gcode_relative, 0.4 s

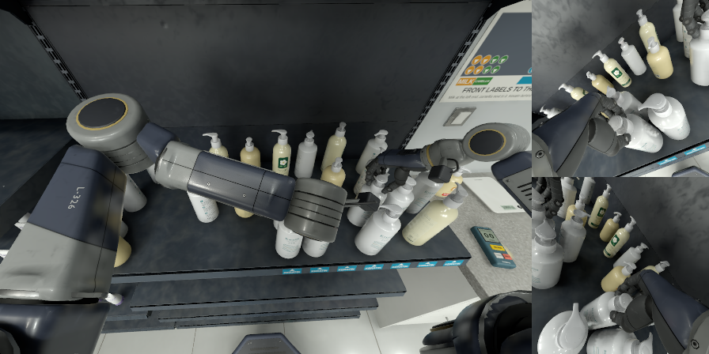R 461 -337 182, 1 1 -100, 80 59 2, 25, tips 16 27 124, 22 67 126, 4 66 126, -12 59 122, -28 60 109. L 374 -85 179, 2 0 -100, -100 -6 -2, 24, tips 16 -27 124, 24 -68 126, 4 -65 126, -12 -59 121, -28 -61 109. Base. Camera 116 -8 595, 69 -3 -72, -5 -100 0

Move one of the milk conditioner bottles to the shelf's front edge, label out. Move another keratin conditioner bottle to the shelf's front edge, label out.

T1 G91 G1 X-0.1 Y-1.0 Z-15.4 A0.6 B0.1 C0.0 S11.0
T1 M100 (thumb) -2.5 -28.5 11.6
T1 M100 (index) 1.8 21.2 7.7
T1 M100 (middle) -0.4 11.1 4.6
T2 G91 G1 X-2.0 Y1.2 Z-12.4 A0.1 B-0.4 C0.0 S10.6
T2 M100 (thumb) -4.4 30.2 13.0
T2 M100 (index) 2.1 -22.1 8.6
T2 M100 (middle) -0.5 -11.4 4.6
